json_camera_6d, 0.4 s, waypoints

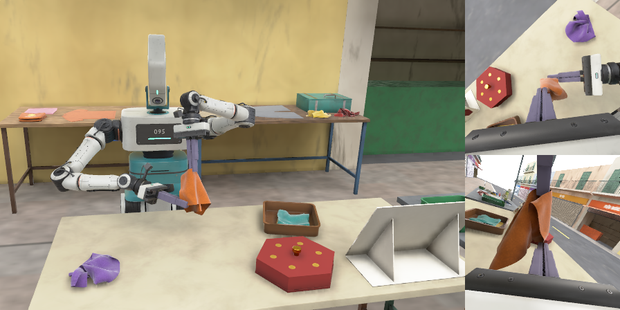R -175 180 1549, 90 29 -33, -35 2 -94, 2. L -145 51 1555, 5 100 -8, -94 7 33, 2. Base. Camera 1606, 4 -95 -30
{"right": {"position": [-0.175, 0.180, 1.549], "rotation": [0.268, -0.956, -0.115, -0.345, 0.016, -0.938], "gripper": 0.002}, "left": {"position": [-0.145, 0.051, 1.555], "rotation": [-0.338, -0.059, -0.939, -0.940, 0.074, 0.333], "gripper": 0.002}, "base": [0.000, 0.000, 0.000]}

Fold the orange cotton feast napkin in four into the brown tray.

{"right": {"position": [-0.204, 0.153, 1.536], "rotation": [0.376, -0.910, -0.176, -0.359, 0.032, -0.933], "gripper": 0.000}, "left": {"position": [-0.144, 0.051, 1.556], "rotation": [-0.323, -0.169, -0.931, -0.947, 0.058, 0.317], "gripper": 0.000}, "base": [0.000, 0.000, 0.000]}
